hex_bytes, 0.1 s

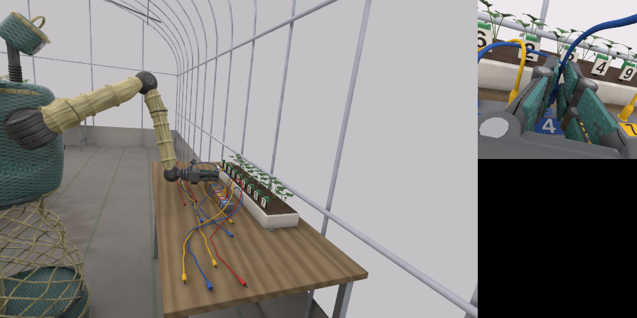R -86 406 1292, 99 0 16, 16 1 -99, 10. Base. Camera 498, 2 23 97, 100 -10 0

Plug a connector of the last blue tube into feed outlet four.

7DF80180C800800800F2D800800800
